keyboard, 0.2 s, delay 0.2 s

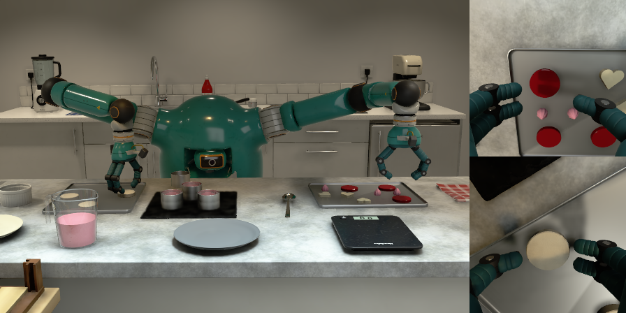R -327 426 1571, 0 100 -1, -43 -1 -90, 54, tips 0 -36 133, 12 35 135, -12 35 135. L 462 375 1478, 0 100 -1, -100 0 4, 54, tips 0 36 133, 12 -35 134, -12 -35 134. Base. Camera 448, 0 21 98, 100 1 0

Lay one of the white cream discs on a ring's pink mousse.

R> f3 x1 L> x1
